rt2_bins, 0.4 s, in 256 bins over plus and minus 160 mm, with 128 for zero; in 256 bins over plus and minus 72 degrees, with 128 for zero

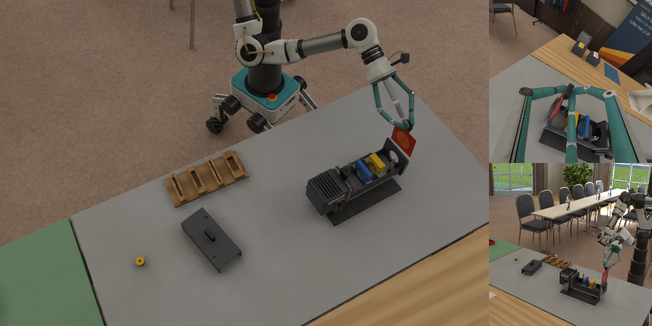R 774 -301 239, 83 -28 -49, -33 -95 0, 6, tips 0 -14 199, 5 6 197, -4 6 197. Base. Camera 959 -1159 1291, -36 38 -85, 75 66 -3

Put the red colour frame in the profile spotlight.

0 128 127 119 128 128 128 240 128 128 128 128 128 128 127 128 129 128 128 128
